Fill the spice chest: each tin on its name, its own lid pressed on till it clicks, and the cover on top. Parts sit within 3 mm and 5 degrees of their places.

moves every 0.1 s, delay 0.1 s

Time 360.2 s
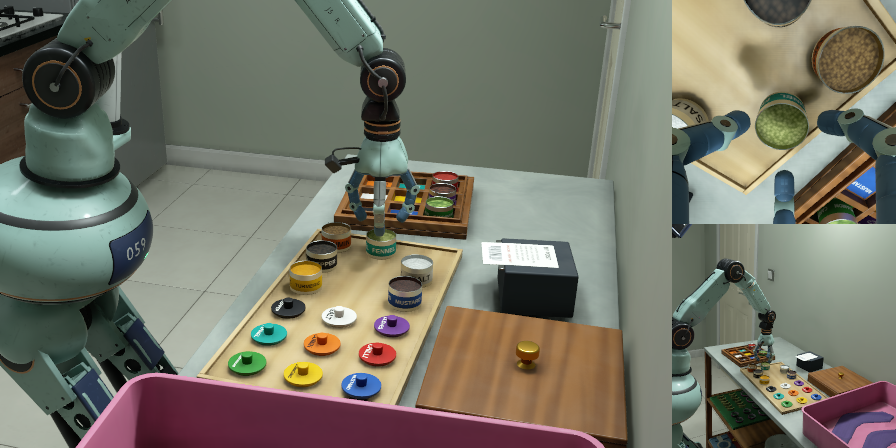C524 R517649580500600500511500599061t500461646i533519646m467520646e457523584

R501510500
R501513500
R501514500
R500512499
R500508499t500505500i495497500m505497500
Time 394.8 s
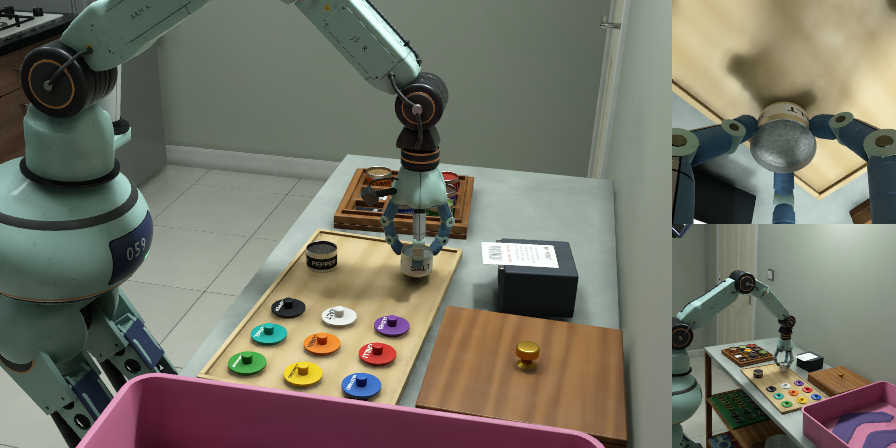C524 R531651556500600500507500600047t500468646i527515646m473515646e465535572

R493479538500498500500
R492487549500497500500
R491495554500497501500
R490499556501497501500
R490500555501497500500
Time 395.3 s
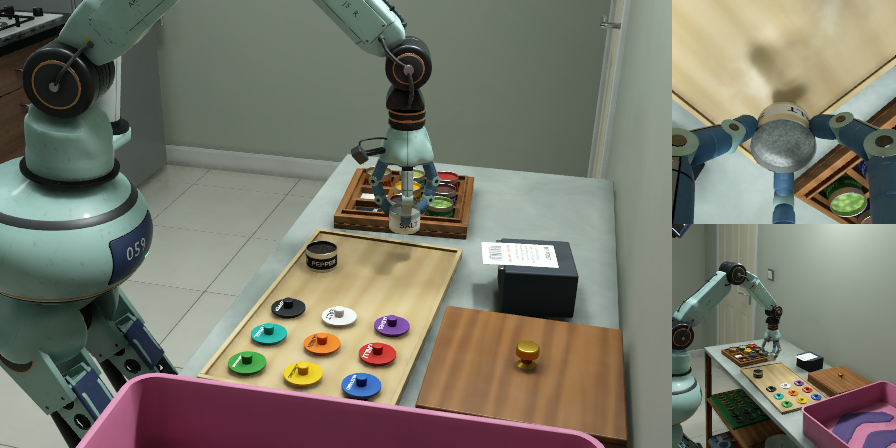C524 R527643580500600500502500600047t500468646i527515646m473515646e460526583

R491500555
R490500556501498500500
R490500555501497501500
R491500555500497500500
R491500555500497500500
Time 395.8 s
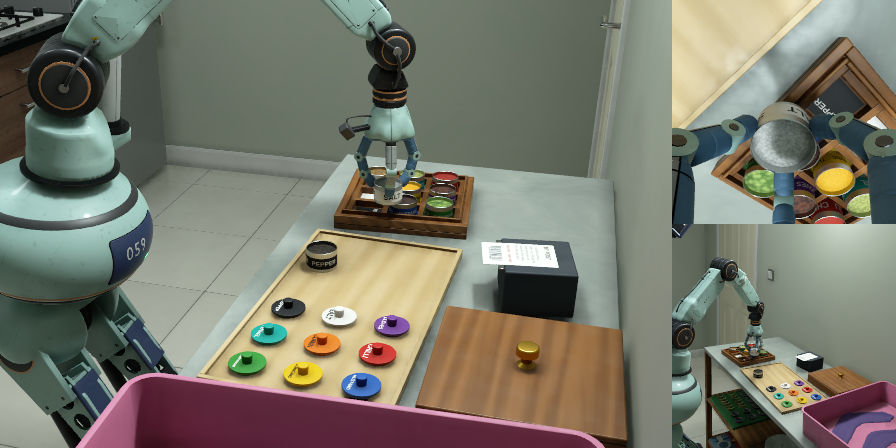C524 R522643610500600500498500600047t500468646i527515646m473515646e458523596

R490500554501497500500
R492502546
R494503537m512491495
R496504525
R497505516
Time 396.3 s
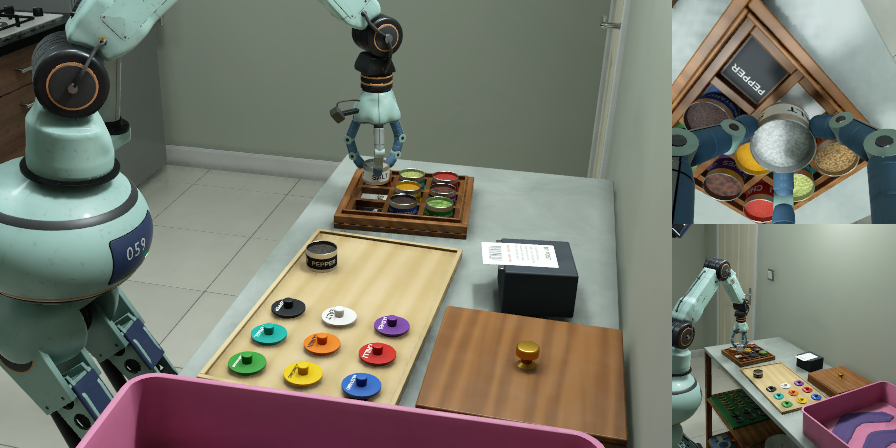C524 R518644634500600500494500600047t500468646i527515646m473515646e457524608

R498504508
hold
hold
hold
hold
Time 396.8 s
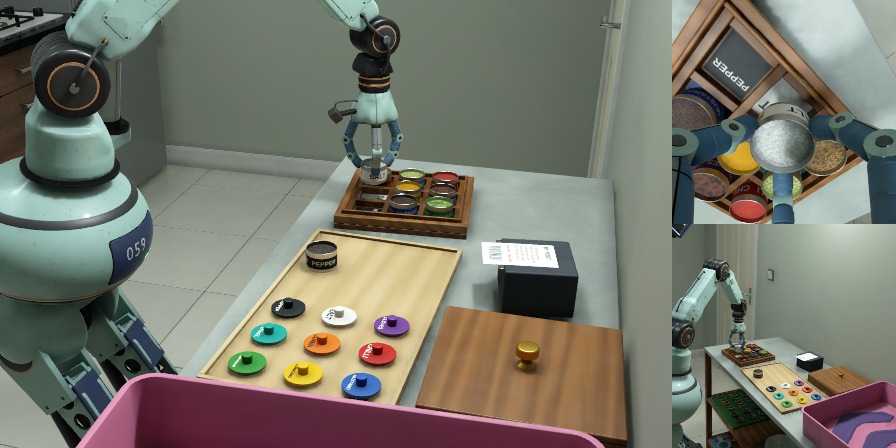C524 R517646637500600500494500600047t500468646i527515646m473515646e457525611

R500505499
R500510499i489492496m512493496
R500513499
R500513500
R500513500
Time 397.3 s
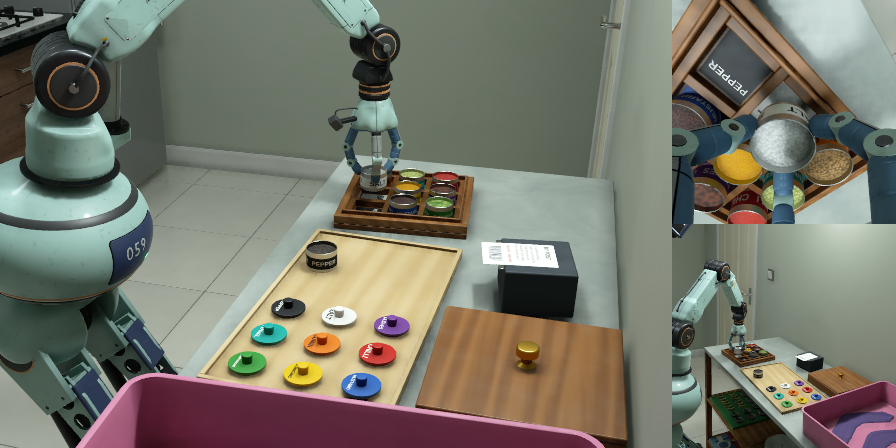C524 R517650637500600500494500600047t500468646i527515646m473515646e459527611

R500513500
R500511500
R500508500
R500505500
R500503500
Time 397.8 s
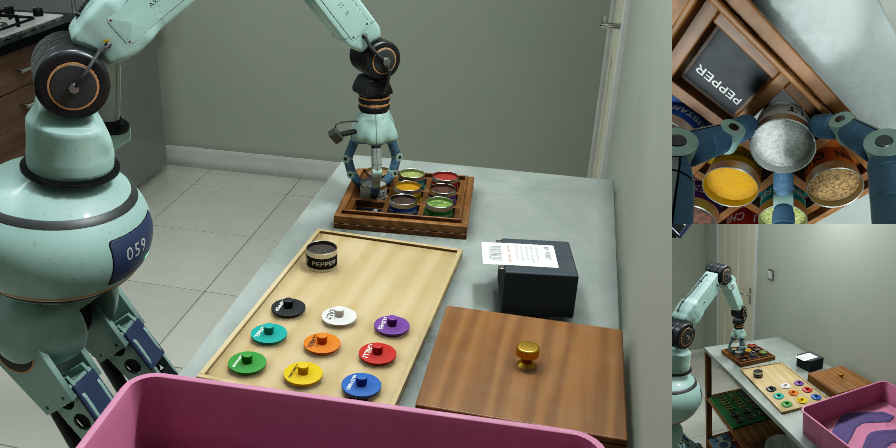C524 R517656637500600500494500600047t500468646i527515646m473515646e461531612

R500502500
hold
Rm511491496
hold
Rt500508498i491494497m509493497
R500500500t500503499i497498499m503498499
Rt500499500i501501500m499501500
R500500500t500497500i503502500m498502500
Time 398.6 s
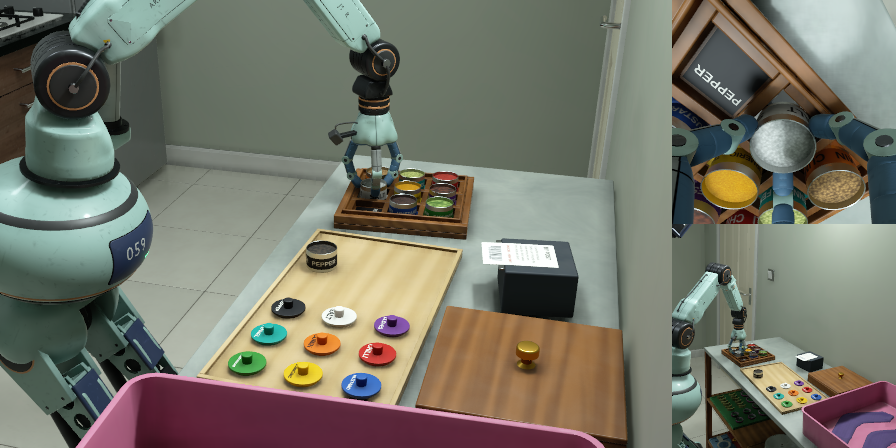C524 R517656637500600500494500600048t500467646i528515646m472515646e462531612

R500499500t500495500i504502500m496503500
R499494499t500494500i505503500m495504500
R499489497t500496500m496503500
R497483490
R494480482m499500500
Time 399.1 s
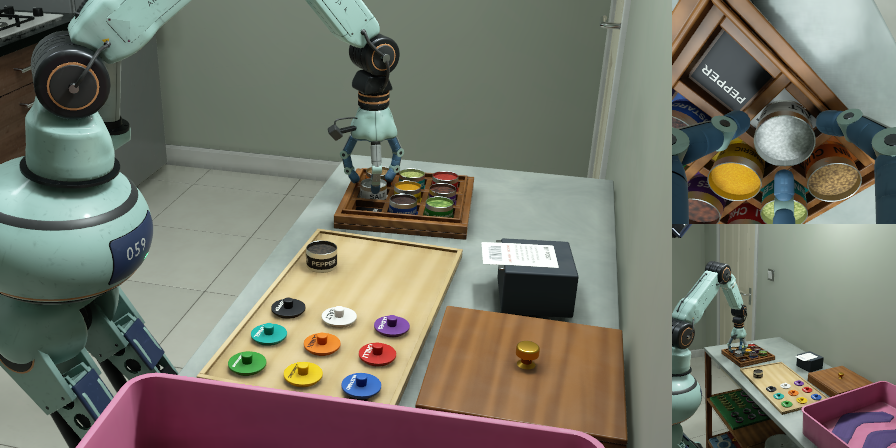C524 R517653636500600500494500600061t500461646i533519646m467519647e460529611

R489483470500501500500
R485490458500503501500
R483496452500503501500
R483499450499503500500
R482500449499503500500
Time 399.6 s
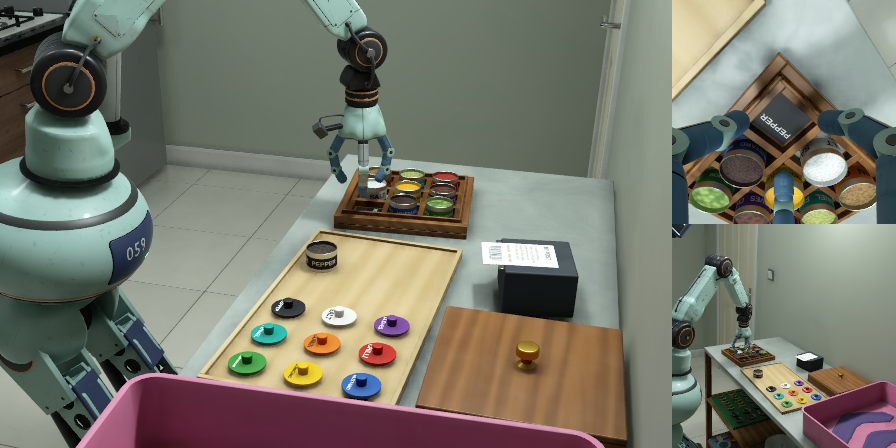C524 R509647616500600501498499600062t500461646i534519646m466519647e454520601

R482500449499503500500
R482500449500503501500
R482500449500503501500
R483500449499503500500
R483500450
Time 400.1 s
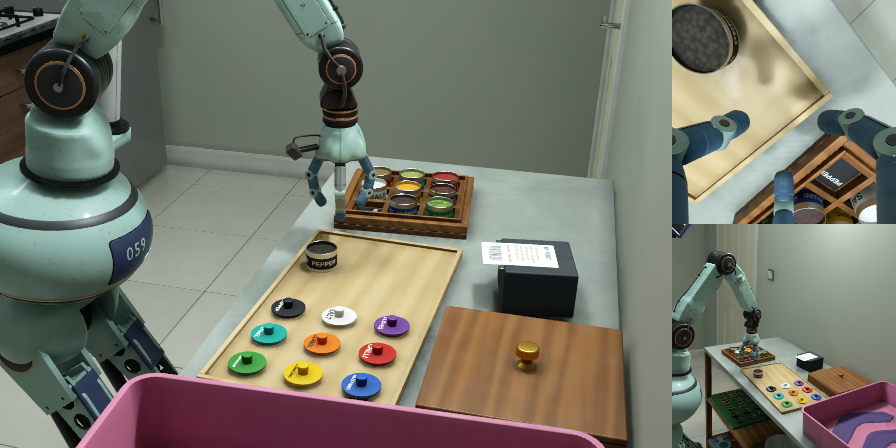C524 R499647589500600501504499600062t500461646i534519646m466519647e448514588

R484501457499502500500
R487502465
R491504474
R494506482499500501500
R497504491
